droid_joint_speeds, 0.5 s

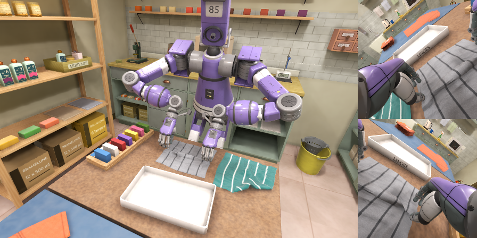R joints 85 47 -103 134 16 -85 99, 376 -107 852, 0 0 -100, 100 -3 0, 29, tips 14 23 125, 23 69 127, 4 67 126, -13 68 122. L joints 92 45 -110 133 17 -80 101, 382 101 853, 0 0 -100, -100 3 0, 28, tips 15 -25 125, 22 -69 126, 4 -67 126, -13 -68 122. Torso joints 460. Base. Camera 1142 256 1449, -82 -33 -46, -40 92 4

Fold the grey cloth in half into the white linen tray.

[0.00, 0.00, 0.00, 0.00, 0.00, 0.00, 0.00, 0.56, 0.000, 0.002, 0.000, -0.002, 0.000, 0.001, 0.000, 0.000, 0.000, -0.001, 0.006, 0.000, 0.00, 0.00, 0.00, 0.00, 0.00, 0.00, 0.00, 0.57, 0.000, 0.000, 0.000, 0.000, 0.000, 0.000, 0.001, -0.002, -0.001, 0.000, -0.008, -0.002, 0.000, 0.000, 0.000, 0.000]
